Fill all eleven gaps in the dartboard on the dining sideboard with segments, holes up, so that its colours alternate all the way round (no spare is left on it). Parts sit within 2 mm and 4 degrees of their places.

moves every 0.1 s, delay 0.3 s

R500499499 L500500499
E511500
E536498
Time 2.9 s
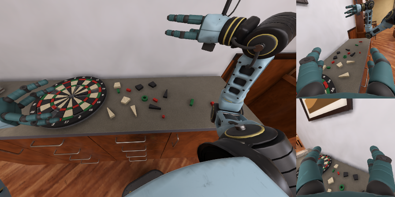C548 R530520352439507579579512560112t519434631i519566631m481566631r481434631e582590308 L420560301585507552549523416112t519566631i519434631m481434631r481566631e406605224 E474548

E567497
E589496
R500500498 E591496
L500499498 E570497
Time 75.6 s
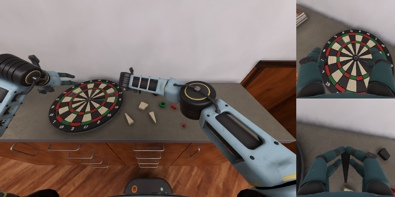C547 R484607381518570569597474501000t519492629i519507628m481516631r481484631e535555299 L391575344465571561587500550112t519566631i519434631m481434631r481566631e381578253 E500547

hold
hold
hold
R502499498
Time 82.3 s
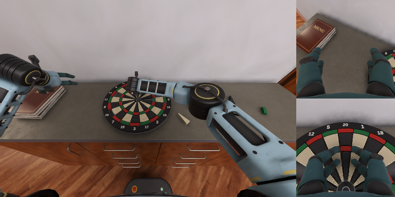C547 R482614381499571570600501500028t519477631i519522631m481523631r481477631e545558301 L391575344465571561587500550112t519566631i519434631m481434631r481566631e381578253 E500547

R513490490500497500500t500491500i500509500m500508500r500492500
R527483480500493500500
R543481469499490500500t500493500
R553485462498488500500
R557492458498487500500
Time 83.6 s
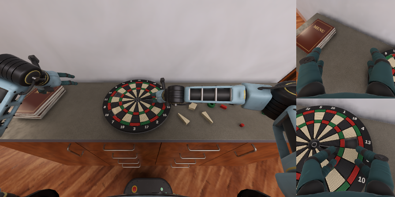C547 R518609354478573565595500531047t519469631i519532631m481531631r481469631e596549292 L391575344465571561587500550112t519566631i519434631m481434631r481566631e381578253 E500547

R555510458498486499500e542507430
R548517463498487500500e532511436
R540522469499489500500e523512446
R528520477499492500500
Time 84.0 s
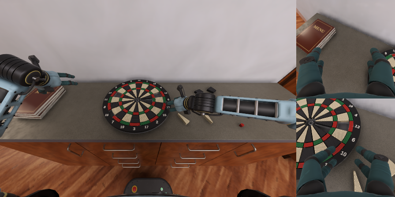C547 R537610340469574559589500546047t519469631i519532631m481531631r481469631e616549273 L391575344465571561587500550112t519566631i519434631m481434631r481566631e380578253 E500547

R518515485499495500500
R509508492499497500500
hold
hold
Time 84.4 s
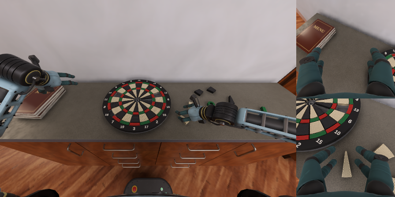C547 R549616331462575555582500557047t519469631i519532631m481531631r481469631e625552254 L391575344465571561587500550112t519566631i519434631m481434631r481566631e380578254 E500547

hold
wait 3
R499500499
hold
hold
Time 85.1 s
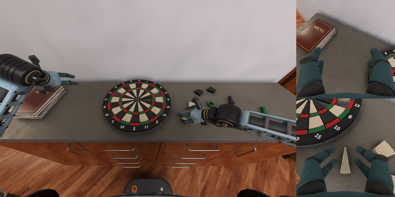C547 R551618330461575553581501558047t519469631i519532631m481531631r481469631e626553251 L391575344465571561587500550112t519566631i519434631m481434631r481566631e380578254 E500547

hold
R499506499t500506500i500495500m500494500r500506500
R499512499t500512500i500488500m500488500r500512500
R499513499t500512500m500488500r500512500
R500509499t500513500i500488500m500488500r500512500
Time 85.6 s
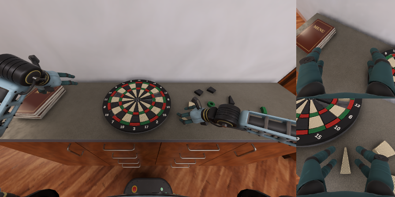C547 R551618330461575553581500558047t519469631i519532631m481531631r481469631e626553251 L391575344465571561587500550112t519566631i519434631m481434631r481566631e380578254 E500547

Rt500505500i500489500m500489500r500511500
Rt500506500i500496500m500495500r500505500
Rt500504500i500496500m500499500r500501500
Rt500502500m500496499r500503499
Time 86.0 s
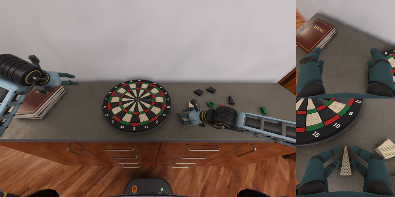C547 R551621330461575553581501558023t519481631i519521631m481520631r481480631e625553252 L391575344465571561587500550112t519566631i519434631m481434631r481566631e380578254 E500547

Rt500504498i500494498m500491497r500509497
R500498499i500493498m500490497r500510497
R500488499
R498476501500498499500
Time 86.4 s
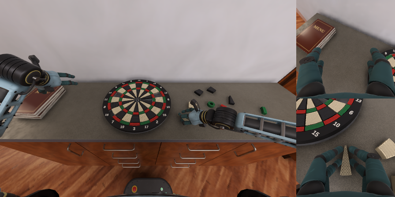C547 R551622330461575553581500558011t519487631i519515631m481517632r481483631e625553253 L391575344465571561587500550112t519566631i519434631m481434631r481566631e380578254 E500547

R487468507500493499500i500499499m500491497r500509497
R474467515500486500500
R462473523500480500500
R456480527500477500500e479482550
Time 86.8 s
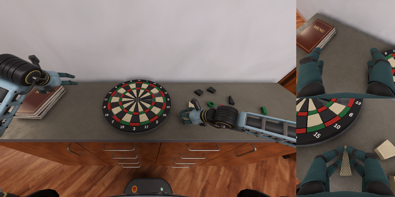C547 R550619330461575553581500558002t519490629i519508629m481516631r481485631e626553252 L391575344465571561587500550112t519566631i519434631m481434631r481566631e380578254 E500547

R453487529501475500500e472483554
R452493530501475501500
R451496530501475501500
R450498530500475501500
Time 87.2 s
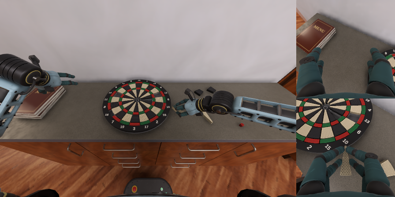C547 R540610336453576544568500573002t519490629i519508628m481516631r481485631e622549263 L391575344465571561587500550112t519566631i519434631m481434631r481566631e380578254 E500547

R450499530500475500500
R450501531501475501500
R450504530501475501500
R452507529501476501500
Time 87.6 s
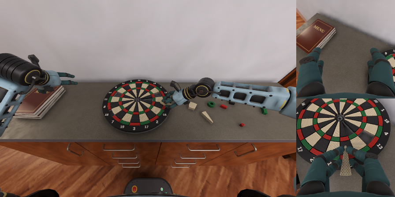C547 R524607346442576529545500589002t519490629i519508628m481516631r481485631e610546280 L391575344465571561587500550112t519566631i519434631m481434631r481566631e380578254 E500547

R459509524501480501500
R468510518501484501500
R478508512501489500500
R487506507500492500500
